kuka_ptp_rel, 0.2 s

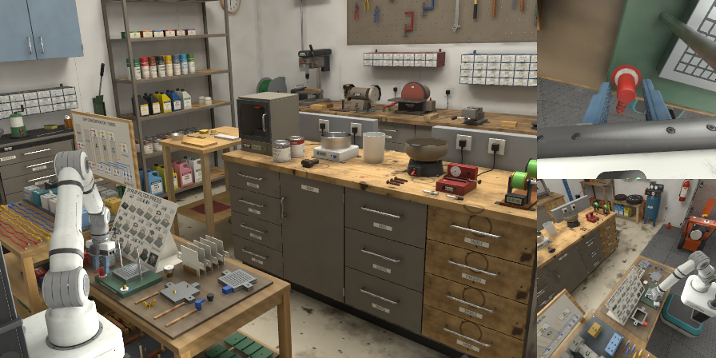R joints -52 36 107 6 45 25, 348 393 61, -14 -5 -99, 38 -93 0, 38. Torso joints 418. Base. Camera -426 -1359 954, 68 68 -29, 70 -72 -5

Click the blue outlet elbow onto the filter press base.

PTP_REL {A1 0.00, A2 -1.91, A3 -0.24, A4 -0.23, A5 2.12, A6 0.33}
